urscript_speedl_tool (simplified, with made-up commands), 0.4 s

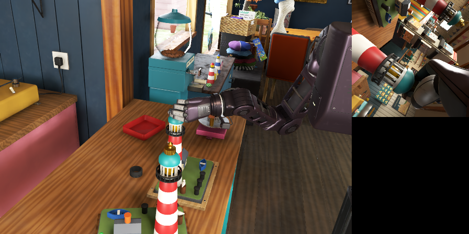R 4 386 826, -85 16 50, -50 1 -86, 0, tips 13 31 103, 15 39 102, 5 39 51, -9 36 47, -18 35 43. Base. Camera 652, 2 44 90, 100 -5 0

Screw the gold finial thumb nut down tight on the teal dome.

speedl(in_tool([0.000, -0.010, -0.001, 0.67, 0.01, 0.12]), a=5)
rq_move(255)
set_thumb([0.001, 0.002, -0.003])
set_index([0.000, 0.000, 0.003])
set_middle([0.000, 0.000, 0.000])
set_ring([0.000, 0.000, 0.000])
set_little([0.000, 0.000, 0.000])
set_base([0.000, 0.000, 0.000])
